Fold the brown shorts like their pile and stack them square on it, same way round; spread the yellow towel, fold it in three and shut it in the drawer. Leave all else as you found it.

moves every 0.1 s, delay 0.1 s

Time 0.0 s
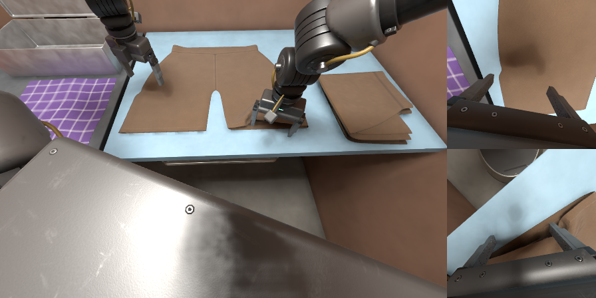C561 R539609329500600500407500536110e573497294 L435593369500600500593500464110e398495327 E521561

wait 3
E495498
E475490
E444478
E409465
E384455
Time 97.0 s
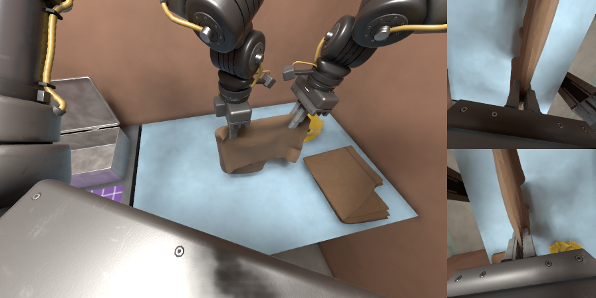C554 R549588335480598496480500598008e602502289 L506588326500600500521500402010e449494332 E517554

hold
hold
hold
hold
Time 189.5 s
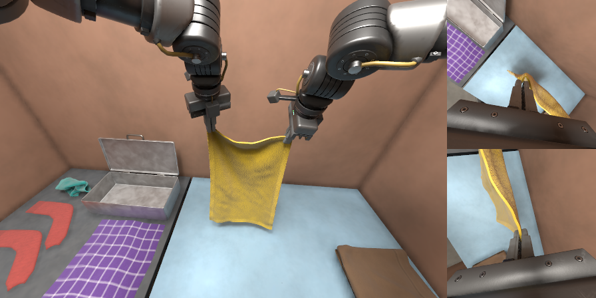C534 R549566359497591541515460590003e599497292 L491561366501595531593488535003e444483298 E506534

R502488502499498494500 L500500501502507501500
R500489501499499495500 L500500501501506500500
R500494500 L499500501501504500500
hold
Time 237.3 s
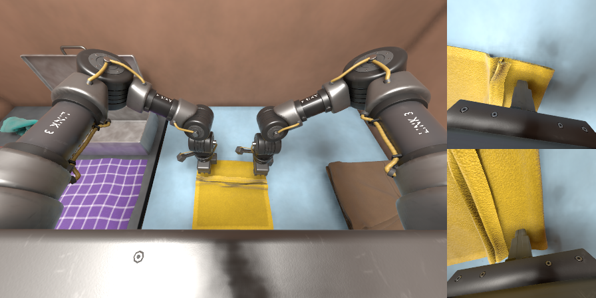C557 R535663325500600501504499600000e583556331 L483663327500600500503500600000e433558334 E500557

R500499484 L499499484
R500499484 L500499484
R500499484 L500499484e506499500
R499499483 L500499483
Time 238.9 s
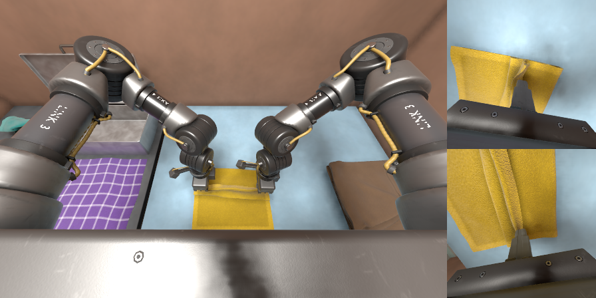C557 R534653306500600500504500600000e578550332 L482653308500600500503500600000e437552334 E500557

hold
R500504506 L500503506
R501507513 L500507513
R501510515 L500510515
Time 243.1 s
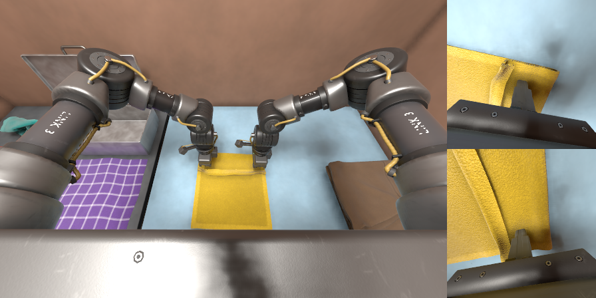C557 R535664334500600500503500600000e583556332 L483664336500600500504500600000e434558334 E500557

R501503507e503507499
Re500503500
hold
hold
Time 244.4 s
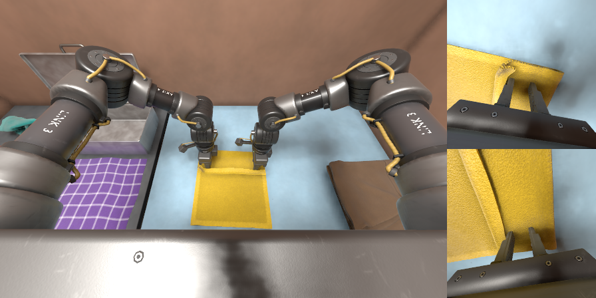C557 R535662334500600498503502600032e584557331 L483662335500600498503502600033e434556334 E500557

R500503494 L500502495
R500503495500500500509 L500502495500500500509
R501503494 L500502494
R501503495499500500510 L499502495499500500510
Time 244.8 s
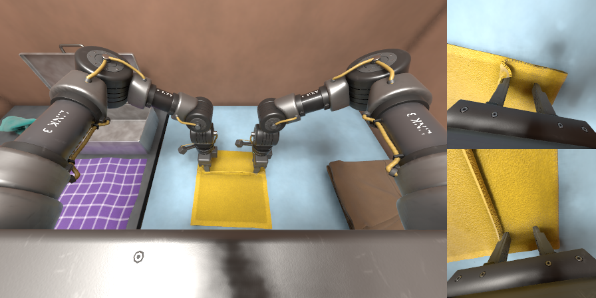C557 R535662332500600498503502600049e584557331 L483662333500600497503503600049e434557334 E500557

R501503494 L499502495
R501503495 L499502495
R500503496
hold
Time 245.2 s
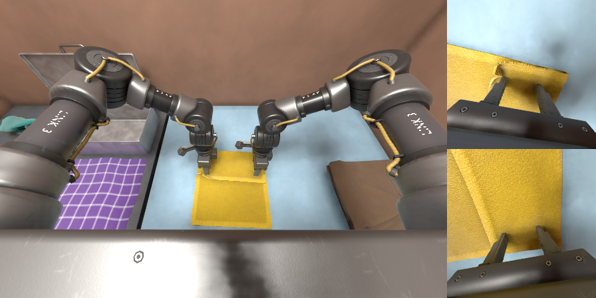C557 R535662330500600498503502600059e585557331 L483662332500600497503503600059e433557334 E500557

L500502499
hold
hold
R501496497 L500496497
R501489493 L500489494
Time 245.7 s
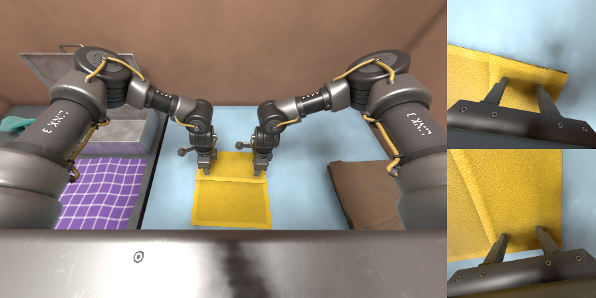C557 R535662330500600498503502600059e585557331 L483662331500600497503503600059e433557334 E500557

R502484481500500500500 L498483482500500500500
R503482468501500500491 L495482468501500500491e499486501
R504487459 L494487460
R505493458501500500487 L494493459501500500483
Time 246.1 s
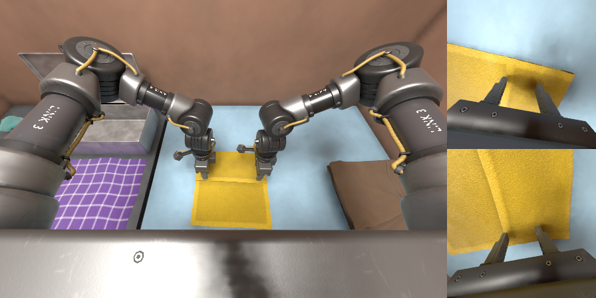C557 R536656320500600498503502600050e586553331 L481655322500600498503502600054e432552334 E500557

R505498460 L494497460
R505500460500501500493 L494501461500500500493
R504501460 L494502461
R504501459500500500495 L494501460501500501495
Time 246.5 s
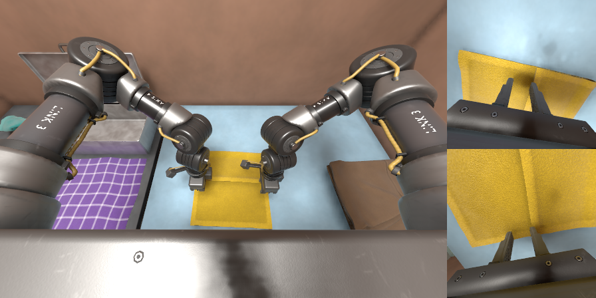C557 R538654303499600499504501600036e585555331 L479654306501600499503501600035e434552334 E500557

R505501460501500499500 L494501460
R505501461e466511503 L495501462
R503501476 L496501476500501500500
R500501491500500500500
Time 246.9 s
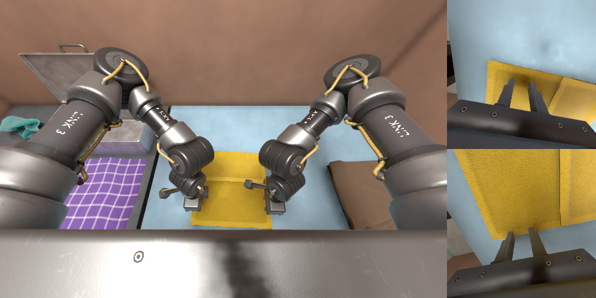C557 R540656288500600500504500600031e574561332 L477656291500600500503500600030e442558333 E500557

R500501499
hold
hold
hold
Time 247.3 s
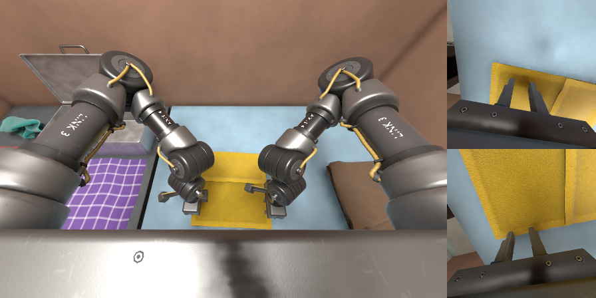C557 R540656287500600500504500600031e572562332 L476656289500600500504500600030e444559333 E500557

B499500500
B490500500
B478500500
L500499497 B470500500
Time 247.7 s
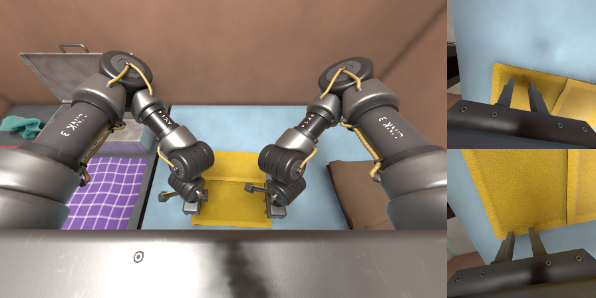C557 R540656286500600499504501600031e572561332 L476656289500600499504501600030e444558332 E500557

B473500500
B485500500
hold
hold
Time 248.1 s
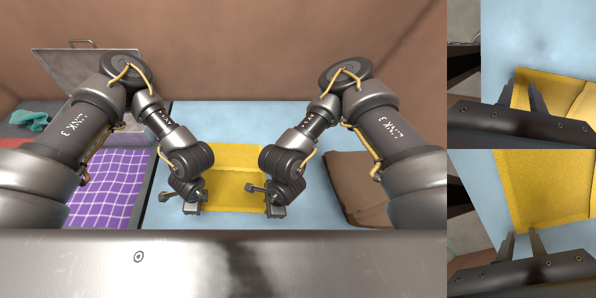C556 R540656288500600501504499600031e572562336 L476656291500600501504499600030e444559336 E500557

hold
hold
hold
hold
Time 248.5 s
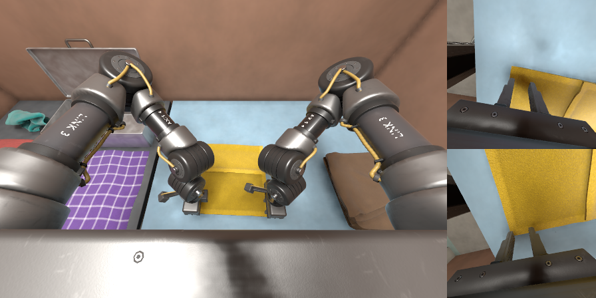C557 R540656287500600500504500600031e572562332 L476656289500600500504500600030e444559333 E500557

hold
hold
hold
hold
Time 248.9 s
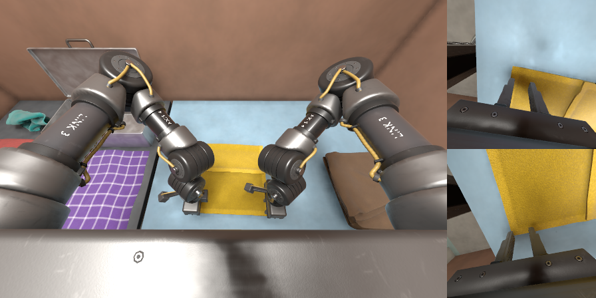C557 R540656287500600500504500600031e572562332 L476656289500600500504500600030e444559332 E500557

R499508497 L499508498
R498516497 L498517499
R498519498 L498519499
R499515499 L499515499
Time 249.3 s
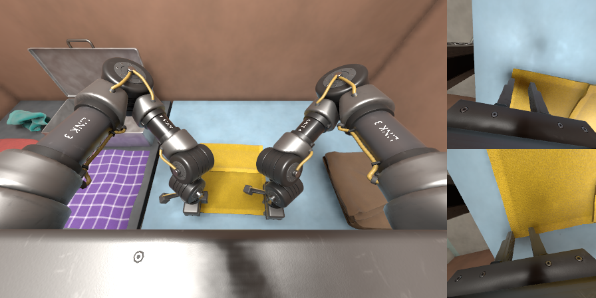C557 R539660286500600500504500600031e572565332 L476660290500600500504500600030e443562333 E500557

R500510499 L500510498
R501506499 L500507498
R500503499
R500502499
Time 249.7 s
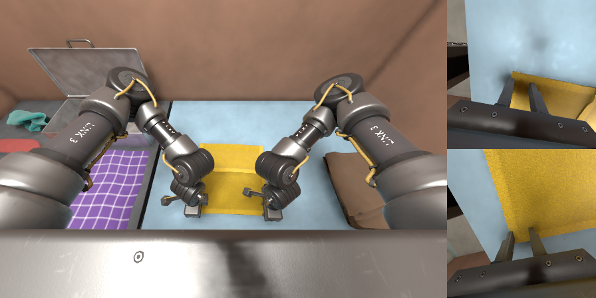C557 R539664286500600500504500600031e573570331 L476664289500600500504500600030e443567332 E500557

L500502500
hold
hold
R500502499500500500495 L500502500500500500495
hold
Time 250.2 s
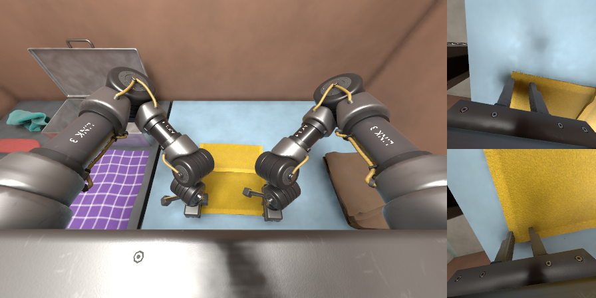C557 R539664286500600501504499600031e573570331 L476664289500600500504500600030e443567332 E500557

R500502499500500500495
R500502500500500500497
hold
hold
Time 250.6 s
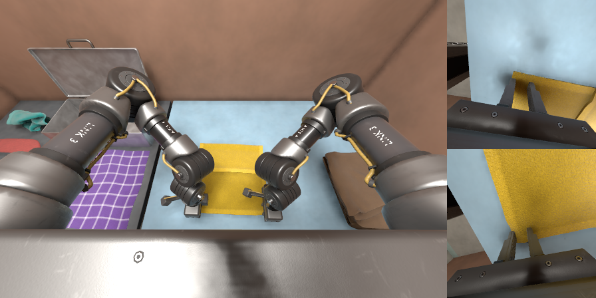C557 R539664286500600501504499600024e573570331 L476664289500600500504500600025e443567332 E500557

R500502501499500500497 L500502500500500500495
L500502501
R500502502500501500494 L500502502500500500494
R500502503 L500502503
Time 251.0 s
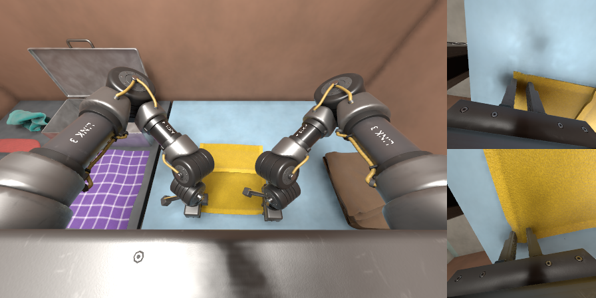C557 R539664287500600500504500600016e574570331 L476664290500600501504499600015e443567332 E500557

R500503503500500500494 L500503503500500500495
R500503503 L499502503
R500503503500500500497 L499502503499500500497
R500503504 L500502503
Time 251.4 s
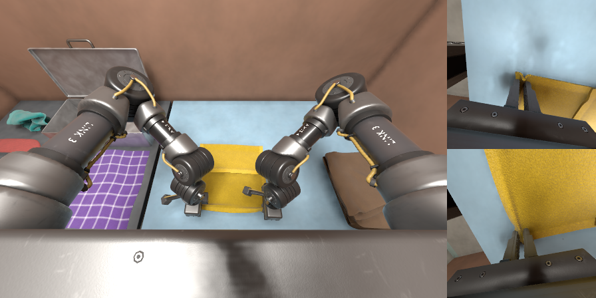C557 R539664287500600501505499600006e574570331 L476664290500600501504499600007e442567333 E500557

L500502503500500500495
R501503503 L500502504
R501503504
R501503504 L500502504
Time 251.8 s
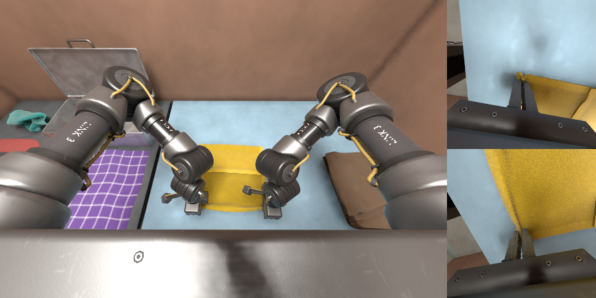C557 R539664288500600501505499600006e575570331 L476664291501600500504500600004e441566333 E500557

R501503504
hold
hold
hold
R501495503499500500500 L499495504499500501500
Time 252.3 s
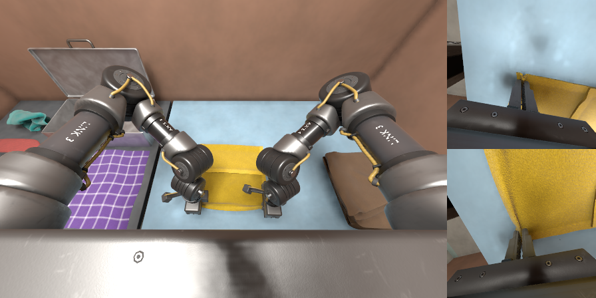C557 R539664289500600500505500600006e576569331 L476664292501600500505500600004e440566333 E500557

R501488505498500500500 L499488506498500501500
R500484507498500500500 L500483507498500500500
R500483507498500500500 L500482507497500500500
R500482508497500500500 L500483508497500500500
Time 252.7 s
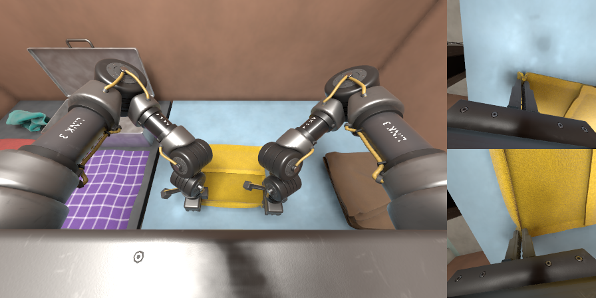C557 R539660290500600498505502600006e578565331 L476660293500600498505502600004e439562333 E500557

R501482510496500500500 L500483510497500500500
R501482514496500500500 L501482513497500500500
R501483515496500500500e513475498 L501482515496500501500
R501483517496500500500 L500483517496500501500
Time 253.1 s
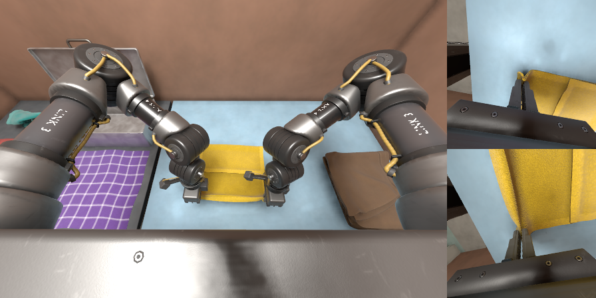C557 R540653295499600494505506600006e584556331 L477653298500600494505506600004e434554334 E500557

R501483519496500500500 L500483519496500500500e486480499
R501484521496500500500 L500484521496500500500e486480499
R501486523496500500500 L501486523496500500500
R502488525496500500500 L501488525495500500500
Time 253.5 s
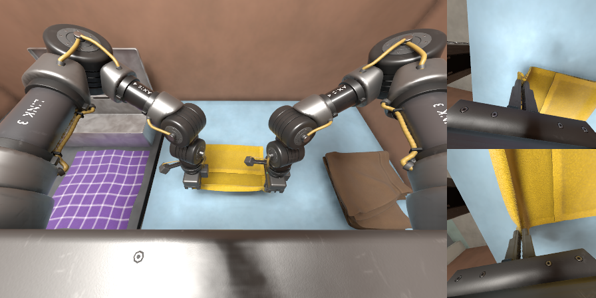C557 R540645303499599488504513599006e591545329 L477645306500599488505512599004e427544333 E500557

R501490527496500500500 L501490527495500500500
R502493528496500500500 L501492528496499501500
R501495529496500500500 L501495529496500501500
R502498529495500500500 L501498529495500500500
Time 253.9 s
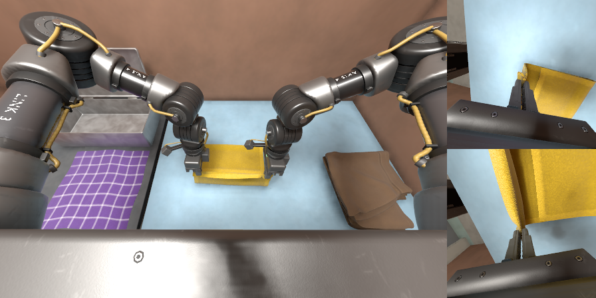C557 R541641313499598483504518598006e594542328 L477641316500598482504518598004e425542333 E500557

R502500529495500500500 L501501529495500500500
R501503528495500500500 L500503528495500500500
R501505527496500500500 L500506527496500501500
R501508526496500500500 L501508526496500501500
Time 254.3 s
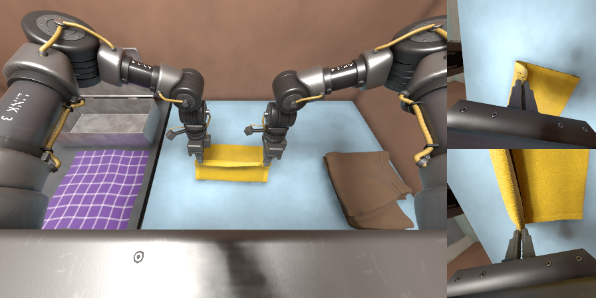C557 R541641325499597476504525597006e593542329 L478641328499597476505524597004e426542333 E500557

R502510524495500500500 L502510524495500501500
R502512522495500500500 L501511523495500500500
R501513521495500500500 L501513521495500500500
R500514518495500499500 L500514518495500500500
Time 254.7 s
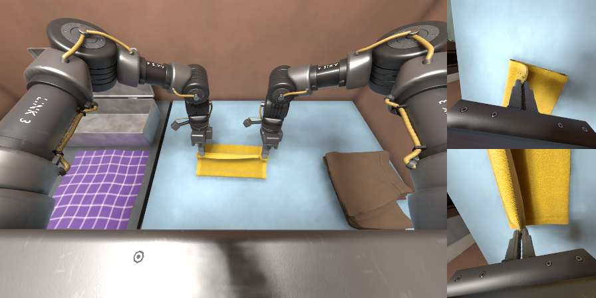C557 R542645335498595469504531595006e588545330 L478645338499595469504531595004e433545334 E500557

R500514516495500500500 L500514515495500501500
R501514514496500500500 L500514513495500501500
R501514512495500500500 L500514511495500500500
R501514509495500500500 L500514510495500500500
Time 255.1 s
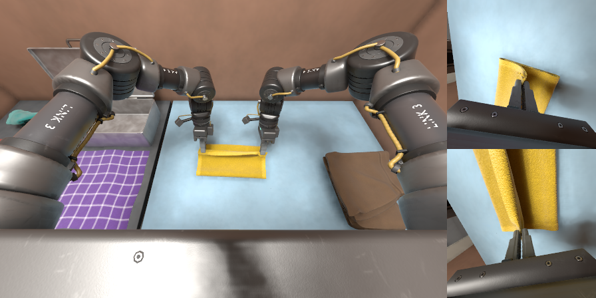C557 R542650342498592462504538592006e580550332 L479651345498592462504538592004e442551334 E500557

R500513508495500500500 L499514508494500501500
R501512506495500500500 L499513506494500501500
R501510505495500500500 L500510505495500500500e527522493
R501507502 L501506503
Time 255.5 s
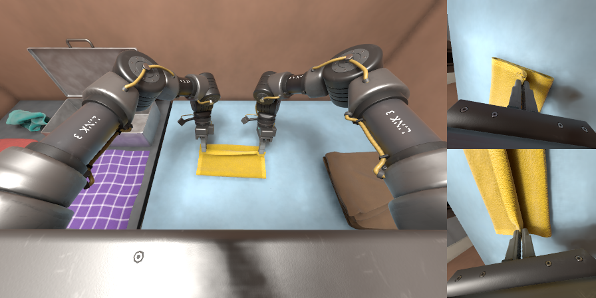C557 R542656345498589455504545589006e571556333 L479656348498589455504546589004e453559332 E500557

hold
hold
R500499500
hold
